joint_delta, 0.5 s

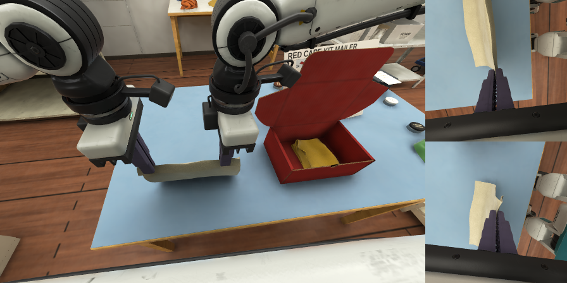R joints 126 23 -109 118 -62 72 -7, 335 -55 176, 0 0 -100, -100 -3 0, 3. L joints 96 38 -78 125 103 -100 1, 331 121 177, 1 0 -100, -100 -4 -1, 3. Torso joints 325. Base. Head -6 52. Camera 145 -7 487, 62 -6 -78, -10 -100 0

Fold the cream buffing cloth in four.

R553517562528573545525502 L572493538527606482556502 T499 B500500500
